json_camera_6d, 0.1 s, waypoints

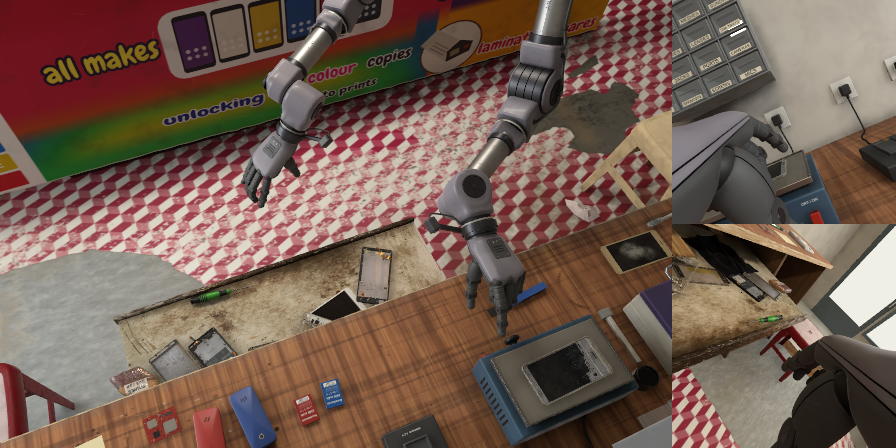R -137 -87 1368, -2 53 85, -73 57 -37, 96, tips 15 -12 123, 26 105 124, 5 106 125, -16 106 122, -40 102 103. L 270 160 1036, 0 94 35, -41 -31 86, 57, tips 15 1 125, 25 -98 125, 5 -43 73, -11 -40 65, -27 -38 59. Base. Camera 1220, 2 -53 -85
{"right": {"position": [-0.137, -0.087, 1.368], "rotation": [0.680, 0.628, -0.378, -0.733, 0.571, -0.369], "gripper": 0.096, "thumb": [0.015, -0.012, 0.123], "index": [0.026, 0.105, 0.124], "middle": [0.005, 0.106, 0.125], "ring": [-0.016, 0.106, 0.122], "little": [-0.040, 0.102, 0.103]}, "left": {"position": [0.270, 0.160, 1.036], "rotation": [-0.911, 0.146, -0.385, -0.412, -0.313, 0.856], "gripper": 0.057, "thumb": [0.015, 0.001, 0.125], "index": [0.025, -0.098, 0.125], "middle": [0.005, -0.043, 0.073], "ring": [-0.011, -0.040, 0.065], "little": [-0.027, -0.038, 0.059]}, "base": [0.000, 0.000, 0.000]}

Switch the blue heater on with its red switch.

{"right": {"position": [-0.137, -0.087, 1.368], "rotation": [0.680, 0.629, -0.378, -0.733, 0.570, -0.370], "gripper": 0.096, "thumb": [0.015, -0.012, 0.123], "index": [0.026, 0.105, 0.124], "middle": [0.005, 0.106, 0.125], "ring": [-0.016, 0.106, 0.122], "little": [-0.040, 0.102, 0.103]}, "left": {"position": [0.252, 0.105, 1.033], "rotation": [-0.911, 0.148, -0.385, -0.413, -0.312, 0.856], "gripper": 0.064, "thumb": [0.015, 0.008, 0.124], "index": [0.026, -0.100, 0.125], "middle": [0.005, -0.043, 0.074], "ring": [-0.011, -0.040, 0.065], "little": [-0.027, -0.038, 0.060]}, "base": [0.000, 0.000, 0.000]}
